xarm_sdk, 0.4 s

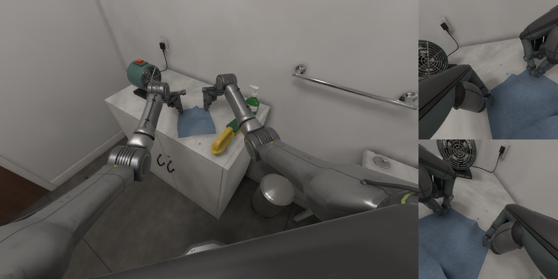R 857 -139 18, -4 20 -98, 99 15 -1, 0, tips 15 46 148, 21 55 147, 8 53 75, -12 51 67, -26 50 60. L 853 5 18, -2 -21 -98, -100 9 1, 0, tips 16 -49 148, 20 -59 149, 8 -53 75, -12 -51 67, -26 -50 61. Camera 133 -15 611, 63 -13 -77, -20 -98 0
right.set_servo_cartesian([857.2, -139.5, 18.1, -179.5, -11.8, 98.5])
right.set_gripper_position(0)
right.move_thumb(14.8, 45.9, 148.3)
right.move_index(21.0, 54.7, 147.5)
right.move_middle(7.6, 53.5, 74.6)
right.move_ring(-11.9, 51.2, 66.6)
right.move_little(-26.1, 49.9, 60.4)
left.set_servo_cartesian([853.0, 5.4, 18.0, 179.7, -12.3, -95.2])
left.set_gripper_position(0)
left.move_thumb(15.6, -49.2, 148.4)
left.move_index(20.1, -58.9, 148.8)
left.move_middle(7.7, -53.4, 74.8)
left.move_ring(-11.9, -51.1, 66.8)
left.move_little(-26.1, -49.5, 60.6)

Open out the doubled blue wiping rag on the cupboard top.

right.set_servo_cartesian([857.7, -137.6, 37.7, -179.4, -11.8, 98.5])
right.move_thumb(22.9, 88.0, 127.3)
right.move_index(28.7, 18.6, 124.6)
right.move_middle(7.6, 53.2, 75.3)
right.move_ring(-12.6, 51.2, 66.9)
right.move_little(-25.6, 49.9, 60.4)
left.set_servo_cartesian([852.7, 3.9, 15.6, 179.7, -12.4, -95.2])
left.move_thumb(23.1, -91.6, 125.4)
left.move_index(29.1, -18.7, 124.0)
left.move_middle(7.7, -53.2, 74.6)
left.move_ring(-12.1, -51.4, 66.5)
left.move_little(-25.7, -49.5, 60.5)
